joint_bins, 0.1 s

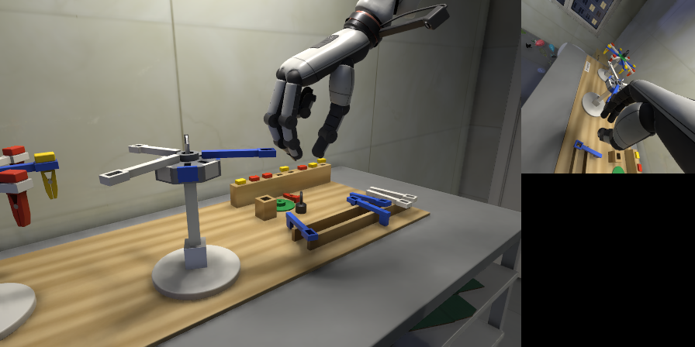R joints -1 10 109 27 74 -132, 548 160 215, 8 8 -99, 5 100 8, 23, tips 22 44 177, 33 89 178, 9 89 178, -14 57 94, -30 55 84. Torso joints 461. Base. Camera 64 407 329, 91 -31 -29, -33 -94 -2

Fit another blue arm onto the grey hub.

130 142 119 128 129 121 43 128 128 128 128 128 128 128 128 128 128 128 128 128 128 128 128 128 128 128
